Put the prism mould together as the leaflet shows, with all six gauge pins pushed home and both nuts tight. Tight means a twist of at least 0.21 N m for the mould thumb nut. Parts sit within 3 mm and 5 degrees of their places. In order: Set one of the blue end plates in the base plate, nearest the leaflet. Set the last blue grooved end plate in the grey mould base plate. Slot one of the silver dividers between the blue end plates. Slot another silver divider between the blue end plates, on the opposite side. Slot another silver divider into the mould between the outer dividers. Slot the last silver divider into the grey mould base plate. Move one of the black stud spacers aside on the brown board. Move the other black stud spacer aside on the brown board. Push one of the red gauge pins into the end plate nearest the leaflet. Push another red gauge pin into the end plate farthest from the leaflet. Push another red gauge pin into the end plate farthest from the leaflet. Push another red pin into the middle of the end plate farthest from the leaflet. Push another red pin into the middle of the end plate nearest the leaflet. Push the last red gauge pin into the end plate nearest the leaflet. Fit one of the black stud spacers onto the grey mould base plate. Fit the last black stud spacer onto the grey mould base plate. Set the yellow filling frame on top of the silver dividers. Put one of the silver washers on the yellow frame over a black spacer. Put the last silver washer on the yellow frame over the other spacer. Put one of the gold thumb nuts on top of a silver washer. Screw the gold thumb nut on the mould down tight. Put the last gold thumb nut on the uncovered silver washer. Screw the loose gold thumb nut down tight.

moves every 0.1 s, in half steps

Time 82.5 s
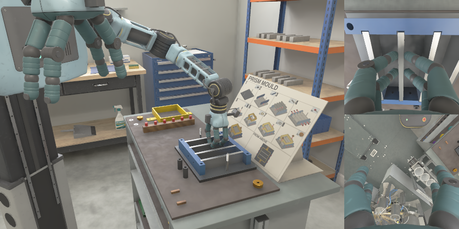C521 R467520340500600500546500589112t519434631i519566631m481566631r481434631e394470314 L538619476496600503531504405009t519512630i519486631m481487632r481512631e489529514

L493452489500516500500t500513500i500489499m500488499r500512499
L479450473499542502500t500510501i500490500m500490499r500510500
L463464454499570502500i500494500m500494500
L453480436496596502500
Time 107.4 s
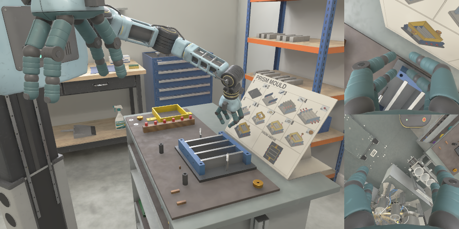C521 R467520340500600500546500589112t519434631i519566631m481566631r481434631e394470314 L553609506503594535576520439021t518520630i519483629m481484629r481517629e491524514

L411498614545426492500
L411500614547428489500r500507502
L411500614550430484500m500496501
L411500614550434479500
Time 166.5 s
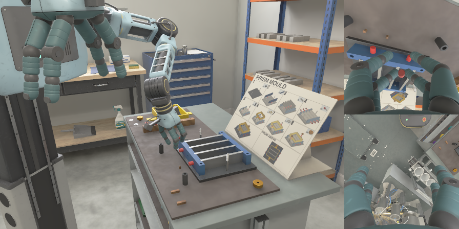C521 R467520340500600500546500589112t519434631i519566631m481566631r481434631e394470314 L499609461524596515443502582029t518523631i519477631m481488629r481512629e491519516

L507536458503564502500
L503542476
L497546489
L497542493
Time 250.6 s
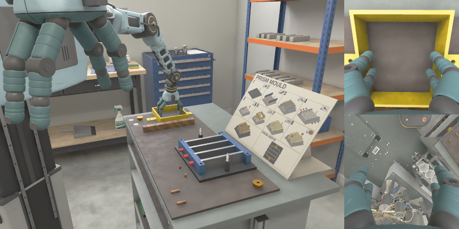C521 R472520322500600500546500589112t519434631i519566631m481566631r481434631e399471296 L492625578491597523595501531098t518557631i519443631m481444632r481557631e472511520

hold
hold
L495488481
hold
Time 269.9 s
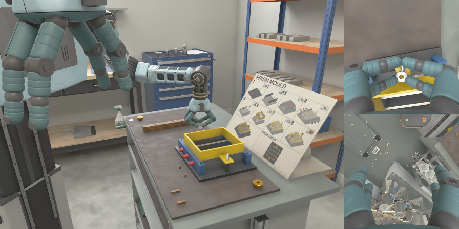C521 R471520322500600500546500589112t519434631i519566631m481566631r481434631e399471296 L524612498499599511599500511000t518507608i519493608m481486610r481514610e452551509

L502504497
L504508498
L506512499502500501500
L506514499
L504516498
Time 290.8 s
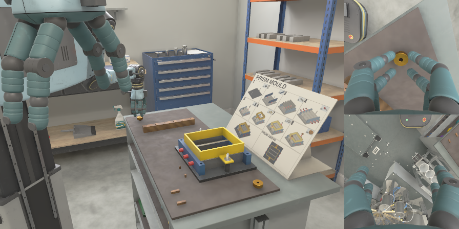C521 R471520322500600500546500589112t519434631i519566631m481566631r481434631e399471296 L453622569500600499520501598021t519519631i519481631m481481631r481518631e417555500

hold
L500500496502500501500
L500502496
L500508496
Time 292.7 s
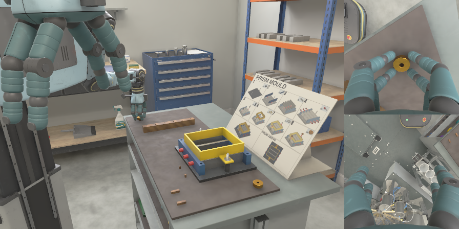C521 R471520322500600500546500589112t519434631i519566631m481566631r481434631e399471296 L453626569500600500520500598021t519519631i519481631m481481631r481518631e419556499

hold
hold
Lt500496500i500505500m500505500r500495500
Lt500495500i500506500
Li500506500m500506500r500495500
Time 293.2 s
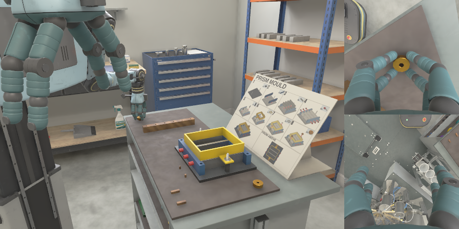C521 R471520322500600500546500589112t519434631i519566631m481566631r481434631e399471296 L453626569500600500520500598013t519515631i519485631m481485631r481515631e419556499

Lt500495500i500505500m500506500r500495500
Lt500499500i500502499m500502499r500498499
Lt500497498i500506497m500506497r500494497
Lt500495497i500508496m500509495r500492496
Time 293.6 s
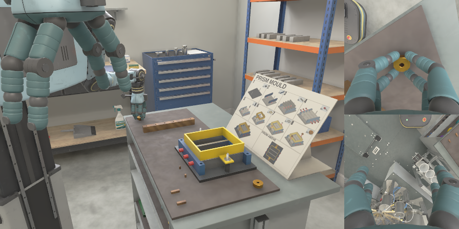C521 R471520322500600500546500589112t519434631i519566631m481566631r481434631e399471296 L453626569500600500520500598007t519513630i519489630m481488631r481511630e419556499

Lt500495498m500509496
Lt500495499i500507498m500509497r500492498
Li500507498
L501498494t500495498i500508497m500509497r500492497
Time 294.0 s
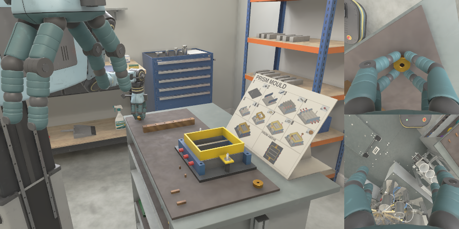C521 R471520322500600500546500589112t519434631i519566631m481566631r481434631e399471296 L453626569500600500520500598005t519512630i519491630m481489630r481511630e419556499

L501486494
L501472494r500491496
L502448492t499496499i500507497m500508497
L507426488
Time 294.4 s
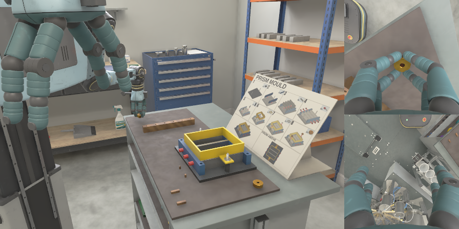C521 R471520322500600500546500589112t519434631i519566631m481566631r481434631e399471296 L453622569500600500520500598001t519510630i519492629m481491630r481510630e417556499

L524402472500496500500t499495498i500508496m500509496r500490496e491490506
L543388453500492500500t500494498i500509496m500510496r500489496e489488507
L568400424500486500500e491492504
L591422401500480500500e492488509
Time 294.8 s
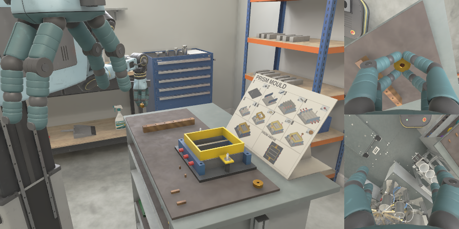C521 R471520322500600500546500589112t519434631i519566631m481566631r481434631e399471296 L460605562500600502515498599000t519509629i519493629m481492630r481509630e414555498

L607456383498478499500t499495498i500510496m500510496r500489495e504494509
L617478375498476499500e512494515
L619494371497476501500e521492523
L620498370497474501500e533492530
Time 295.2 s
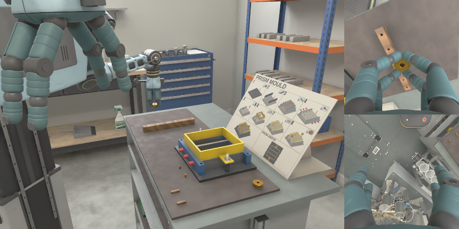C521 R471520322500600500546500589112t519434631i519566631m481566631r481434631e399471296 L478601543500600502502498600000t519508629i519493630m481492630r481509630e414554499

L621502368498474499500e547496531
L621500368497474498500e558496536
L621500368497476498500e570490543
L621500368497476498500e583490541
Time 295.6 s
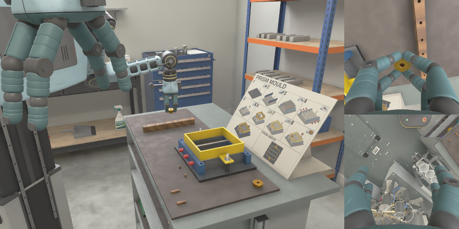C521 R471520322500600500546500589112t519434631i519566631m481566631r481434631e399471296 L497601523500600502488498599000t519508629i519493630m481492630r481509630e422554504

L620502370498476499500e594486542
L619504371498474499500e606496526
L615506378498476499500e610494516
L605508386498478499500e605492508
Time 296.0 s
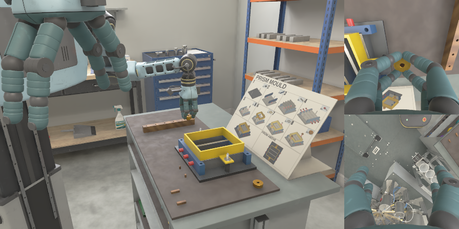C521 R471520322500600500546500589112t519434631i519566631m481566631r481434631e399471296 L515602504499600501475498597000t519508629i519493630m481492630r481509630e439553509

L583516410498482499500e582494501
L558524437
L532522463498492499500
hold
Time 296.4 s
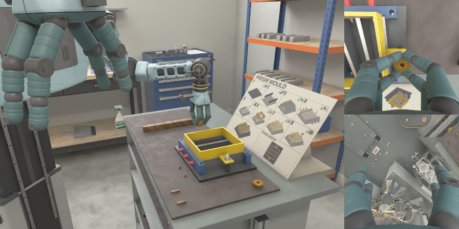C521 R471520322500600500546500589112t519434631i519566631m481566631r481434631e399471296 L524605494499600501468499595000t519508629i519493630m481492630r481509630e451552508

hold
hold
hold
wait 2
L502504497
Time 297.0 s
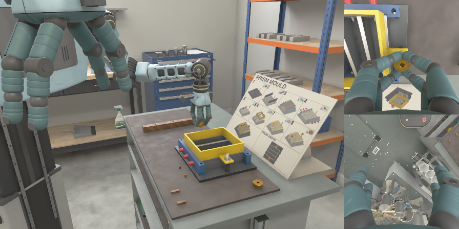C521 R471520322500600500546500589112t519434631i519566631m481566631r481434631e399471296 L525605494500600501468499595000t519508629i519493630m481492630r481509630e451553508

hold
L503504495
hold
hold
L502502497
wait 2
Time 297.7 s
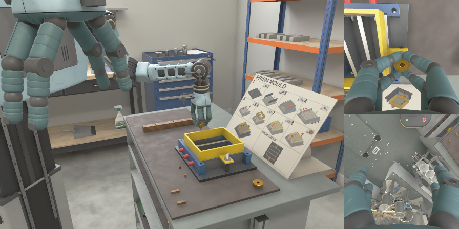C521 R471520322500600500546500589112t519434631i519566631m481566631r481434631e399471296 L525606494500600501468499595000t519508629i519493630m481492630r481509630e452553508

L502506497
L502510497501502498500
L501514494
L500516496
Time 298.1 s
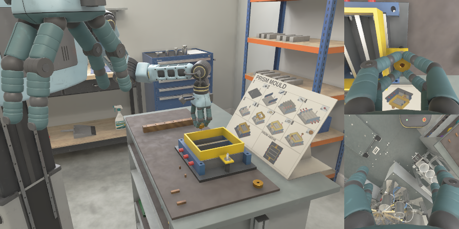C521 R471520322500600500546500589112t519434631i519566631m481566631r481434631e399471296 L525607494500600501469499595000t519508629i519493630m481492630r481509630e451553508

L500516496
L500516496
L502516497
L502516497
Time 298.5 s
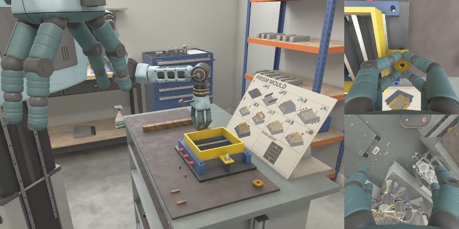C521 R471520322500600500546500589112t519434631i519566631m481566631r481434631e399471296 L525609494500600501469499595000t519508629i519493630m481492630r481509630e451553507

L502516497
L500514496
hold
hold
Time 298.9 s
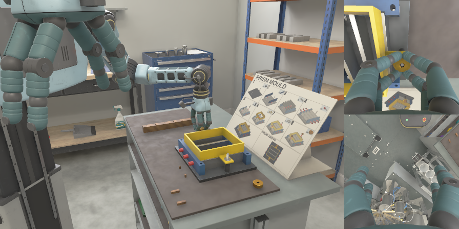C521 R471520322500600500546500589112t519434631i519566631m481566631r481434631e399471296 L525611494501600501469499595000t519508629i519493630m481492630r481509630e451554507

L501506498499550502500
L501506498499598502500
L499506497497640498500
L501506498495656497500
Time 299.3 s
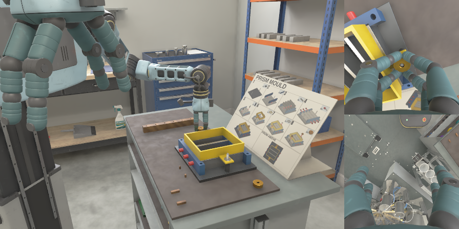C521 R471520322500600500546500589112t519434631i519566631m481566631r481434631e399471296 L525611494501600500518500598000t519508629i519493630m481492630r481509630e452549511

L500506500491662495500
L500506500493664493500
L500506500492664490500
L500506500494664487500e494460525
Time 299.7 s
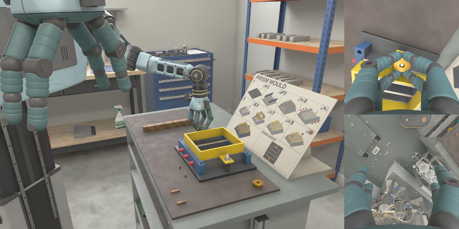C521 R471520322500600500546500589112t519434631i519566631m481566631r481434631e399471296 L525611494502600494588501548000t519508629i519493629m481492630r481509630e453541517

L502506501493664484500t499495498i500511495m500511495r500488495
L502506501494662482500
L503506499496662479500t499494498
L503506499496662476500
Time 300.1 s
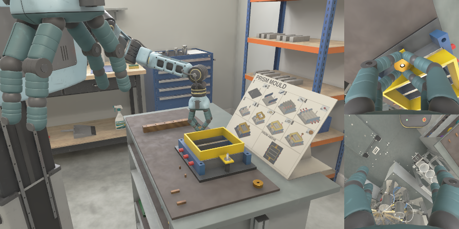C521 R471520322500600500546500589112t519434631i519566631m481566631r481434631e399471296 L524611494504599489593492463000t519508629i519494629m481493630r481509631e454535520

L503508499497662475500i500510496
L503508499498662473500
L504506498501662472500
L502506497503662472500t499495498i500508497m500508496r500489495
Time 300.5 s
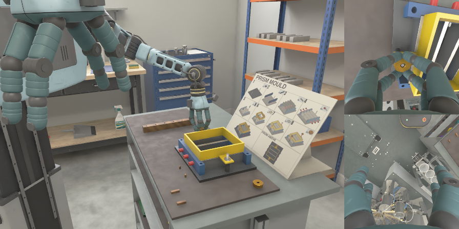C521 R471520322500600500546500589112t519434631i519566631m481566631r481434631e399471296 L525611495506598484528483406000t519509630i519494629m481494629r481509631e454530522

L502506497508660472500m500507497
L502506497508660472500t499496498i500507497r500490495e495494504
L500506496509660470500m500505498r500491496e488508500
L500506496508662472500i500507497
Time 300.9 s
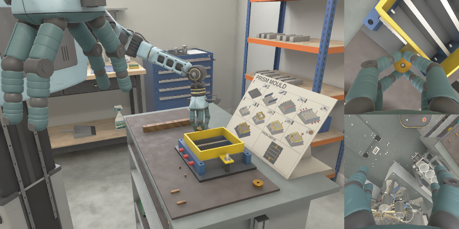C521 R471520322500600500546500589112t519434631i519566631m481566631r481434631e399471296 L525611495506598483444489418000t519509630i519493630m481495628r481509630e455528522

R502502497 L500506496509662470500m500505498r500490497
L500506496508654472500t499495498i500509496m500506498r500490496
L500506496505612480500
L499506497503566488500
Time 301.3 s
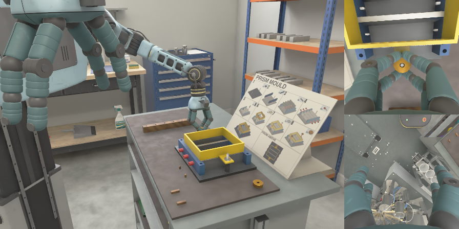C521 R471520322500600500546500589112t519434631i519566631m481566631r481434631e399471296 L525611494506598483402502479000t520508630i519492631m481494629r481508629e456526523

Li500509496m500506498r500491497
Lt499497498i500508496m500505498r500492497
Lt499497499m500505499r500493498
Li500507497
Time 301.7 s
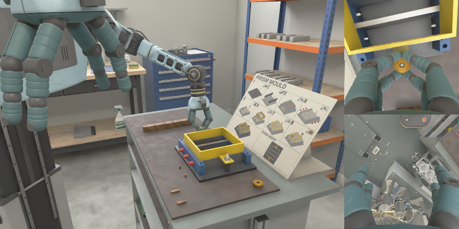C521 R471520322500600500546500589112t519434631i519566631m481566631r481434631e399471296 L525611494506598483401504486000t520508630i519492631m481494629r481508629e456526523

L499504497499494502500t499498499i500506497m500503499r500495499
L499498497498482503500t499501500i500501498m500499500r500499500
L499492497495452509500t499505501i500496500m500494502r500504502e478520498
L499486497492412516500t499506501i500495500m500493502r500506502e465540492
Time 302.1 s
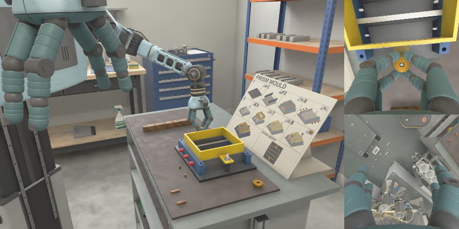C521 R471520322500600500546500589112t519434631i519566631m481566631r481434631e399471296 L525611495506598483404501473006t519511631i519489631m481491630r481509630e456527523

L500486496491376523500i500495500m500493502r500507502e462548489
L500490496491354525500t499503500m500494501r500506501
L501496494490346527500t500501500m500498500
L503500495490344527500r500501500
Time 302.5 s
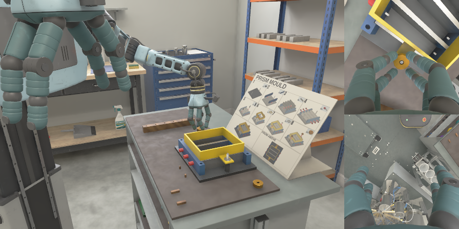C521 R471520322500600500546500589112t519434631i519566631m481566631r481434631e399471296 L525609495506598483451488414013t519515631i519485631m481485631r481516631e452533521

L503502495490344527500t500499500i500501500m500501500r500499500
L502504497492344528500i500501500
L500502496492344528500
L500502496492344528500
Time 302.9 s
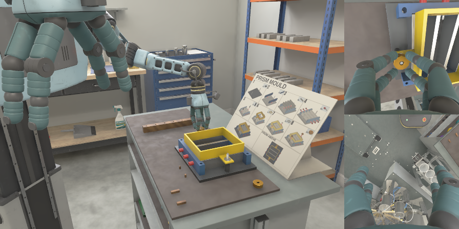C521 R471520322500600500546500589112t519434631i519566631m481566631r481434631e399471296 L525609495506598483535482408012t519514631i519486631m481486631r481515631e450538519

L500502496490344527500
L500502496490344527500
L502502497490344527500
L500502496491344530500
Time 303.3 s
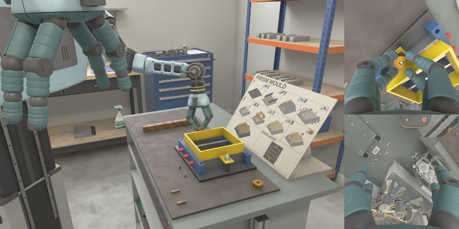C521 R471520322500600500546500589112t519434631i519566631m481566631r481434631e399471296 L525609495506598482594488468012t519514631i519486631m481486631r481515631e448543516

L502502497491344530500
L500502496491344530500
L502502497492344528500
L500502496492344528500e486546461
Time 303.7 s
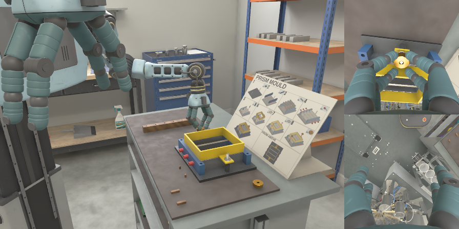C521 R471520322500600500546500589112t519434631i519566631m481566631r481434631e399471296 L525609495506598482586504551012t519514631i519486631m481486631r481515631e447549512

L501502494492344528500
L501502494492344528500
L500502496491344530500
L500504496491344530500
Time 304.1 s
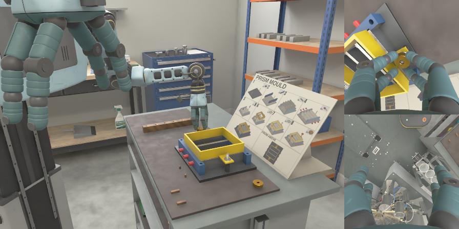C521 R471520322500600500546500589112t519434631i519566631m481566631r481434631e399471296 L525609495506598483516516597012t519514631i519486631m481486631r481515631e446556505

L502506497490344527500e499544445
L502510497492344528500e497532458
L500516496492344528500e497522470
L499520497492344528500
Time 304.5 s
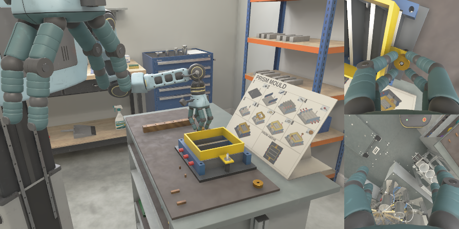C521 R471520322500600500546500589112t519434631i519566631m481566631r481434631e399471296 L525610494506598483435517574012t519514631i519486631m481486631r481514631e446562497

L500518496493368524500
L500514496495414516500
L502508497
hold
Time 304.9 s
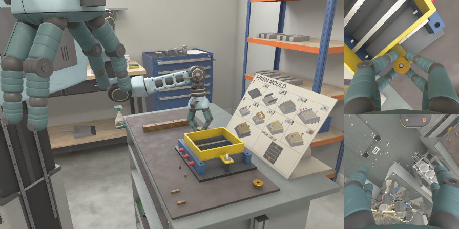C521 R471520322500600500546500589112t519434631i519566631m481566631r481434631e399471296 L525612494506598482407512536012t519514631i519486631m481486631r481514631e447565492

hold
hold
L501500498504548490500t500497500i500503501m500504500r500499500
L501498498506598483500t500496499i500505499m500506498r500493498
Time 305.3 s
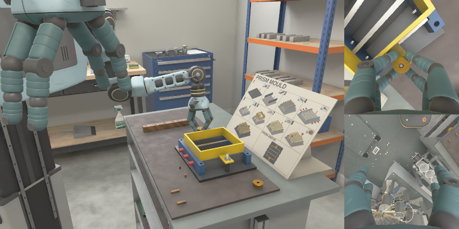C521 R471520322500600500546500589112t519434631i519566631m481566631r481434631e399471296 L525612494506598483411513544010t519513631i519487631m481487631r481514631e447565492

L501498498509638475500t500491496i500514494m500514494r500485494
L501498498510654473500t500486493i500522489m500521489r500477489
L501498498510658473500t500488495i500519491m500518491r500482491
L499498497510660473500t499491496i500517492m500514493r500486493
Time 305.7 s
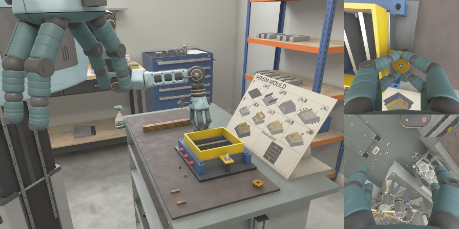C521 R471520322500600500546500589112t519434631i519566631m481566631r481434631e399471296 L525612494506598483464518591000t520507629i519491630m481493629r481507629e446559502

L499498497510660473500t499493498i500515493m500513494r500487494e497452550
L499498497509660470500t499495498i500513494m500511495r500488495
L499498497509662470500t499496499i500512495m500510495r500490495
L499498497509662470500t499497499i500510496m500508496r500491496
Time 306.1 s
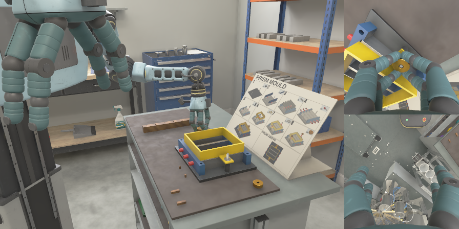C521 R471520322500600500546500589112t519434631i519566631m481566631r481434631e399471296 L525612494505598483559511580000t519506629i519491630m481493630r481508630e447551510

L499498497509662470500t499498500i500507497m500506497r500493497
L501498498509660470500t499499500i500506498m500505497r500495497e501458533
L501500498506660471500t499500500i500504499m500504498r500496498
L501500498506660471500t499500501i500503500m500503499r500497499
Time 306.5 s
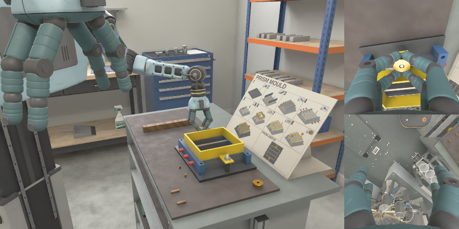C521 R471520322500600500546500589112t519434631i519566631m481566631r481434631e399471296 L525612494505598483600496506000t519508629i519492629m481492630r481509631e449544515

L501500498508660472500i500502500m500502499r500498498
L501500498509660470500t499500500i500501500m500501499r500498498
L501500498509660470500t499500500r500498499
L501500498508662472500i500500501m500499500r500498499
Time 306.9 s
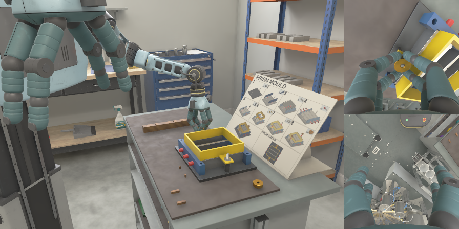C521 R471520322500600500546500589112t519434631i519566631m481566631r481434631e399471296 L524612495506598483567484428002t519509631i519492629m481493630r481510631e451538519

L502500497508662472500t499500500
L502502497508662472500i500500501m500498501r500499500
L502502497508660472500
L502502497509660470500t499500500m500497501
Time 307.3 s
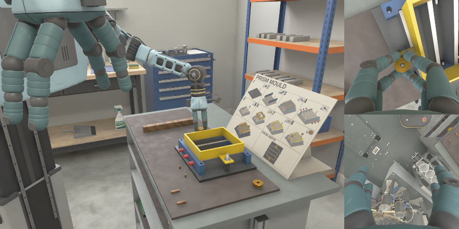C521 R471520322500600500546500589112t519434631i519566631m481566631r481434631e399471296 L525612495506598483484484403004t519510631i519490631m481493629r481511631e453532521

L502502497509660470500i500500499
L500502496509660470500
L500502496510660473500
L500502496510650473500i500501500
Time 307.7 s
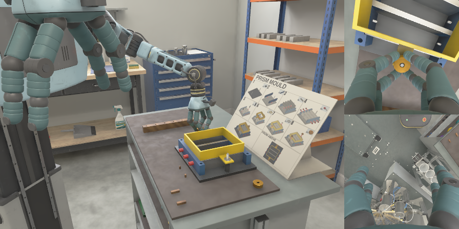C521 R471520322500600500546500589112t519434631i519566631m481566631r481434631e399471296 L525612495506598483413497450006t519510631i519489631m481492630r481510631e455528522

L499502497507610481500
L499502497503564488500
L501502498500526496500
hold
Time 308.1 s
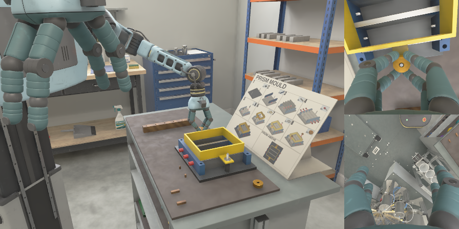C521 R471520322500600500546500589112t519434631i519566631m481566631r481434631e399471296 L525612495506598483401504486006t519510631i519488632m481491630r481510631e456526523

hold
hold
hold
L500498496499488502500t499500500i500502499m500499501r500501500
L500492496499470506500t499502500i500500499m500497501r500502500e478518498
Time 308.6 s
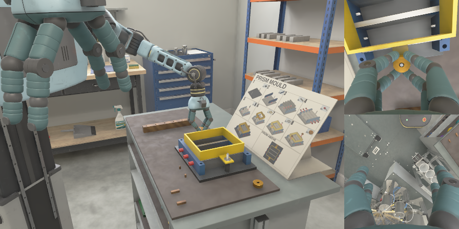C521 R471520322500600500546500589112t519434631i519566631m481566631r481434631e399471296 L525611495506598483401503484006t519511631i519488632m481490630r481510631e456526523

L500486496496430514500t499503500i500498499m500496501r500504500e468538492
L502482497493392519500t500503500m500496501e464544490
L500484496493362524500m500497500r500503500e467542489
L500492496491350525500i500499500r500502500
